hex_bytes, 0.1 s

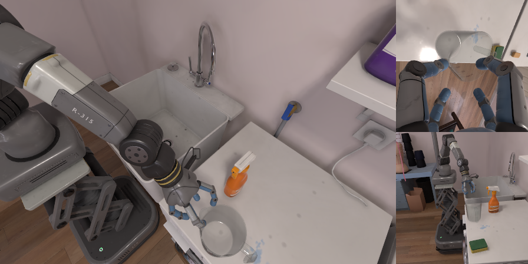R 15 476 132, 48 84 -28, 17 -40 -90, 57, tips 0 -35 123, 36 0 123, 0 36 123, -36 0 123. Camera 968, 2 79 61, 100 -3 0

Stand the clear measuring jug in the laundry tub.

7E97DB8727ED7E98268A2800800800800800800800800800800800800
